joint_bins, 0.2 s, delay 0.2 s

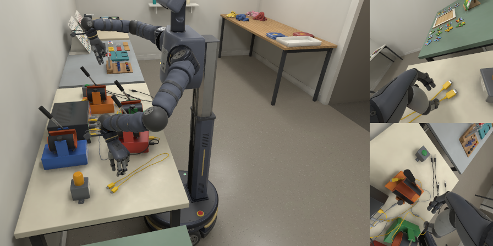R joints 85 70 -76 95 -81 113 -64, 441 -372 1133, -24 63 -74, -14 -77 -62, 28, tips 15 25 124, 24 68 126, 6 68 125, -10 40 66, -22 39 60. L joints 58 54 -91 102 -123 105 -2, 410 369 874, 9 6 -99, 52 -85 0, 28, tips 15 -25 124, 23 -68 125, 6 -68 125, -10 -40 66, -21 -39 60. Torso joints 799. Base. Camera 395 1354 1711, -24 -82 -52, -96 26 4

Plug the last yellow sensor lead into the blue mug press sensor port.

128 128 128 128 128 128 128 74 128 128 128 128 128 128 128 128 128 128 128 128 128 128 128 128 126 128 123 128 126 126 73 128 128 128 128 128 128 128 128 128 128 128 128 128 128 128 128 128 128 128
